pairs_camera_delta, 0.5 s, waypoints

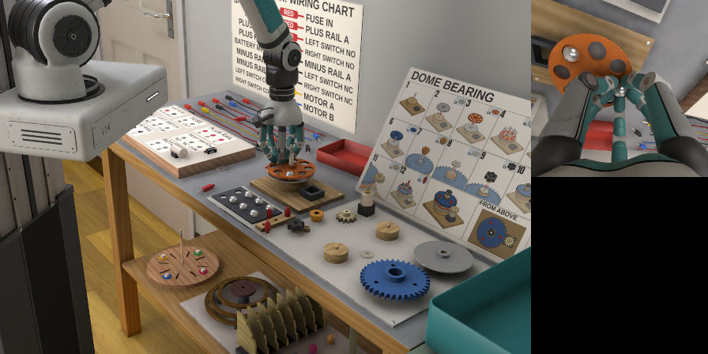R 38 -51 1582, 0 91 42, -1 -42 91, 19, tips 0 -17 147, 16 -6 147, 10 15 147, -10 14 147, -16 -5 147. Base. Camera 682, 0 -91 -42

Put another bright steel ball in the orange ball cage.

position x=+0 y=+0 z=+0 rotation rx=+0.0 ry=+0.0 rz=+0.0 grip=+6 thumb thumb_x=+0 thumb_y=-3 thumb_z=+0 index index_x=+3 index_y=-1 index_z=+0 middle middle_x=+2 middle_y=+3 middle_z=-1 ring ring_x=-2 ring_y=+2 ring_z=+0 little little_x=-3 little_y=-1 little_z=+0
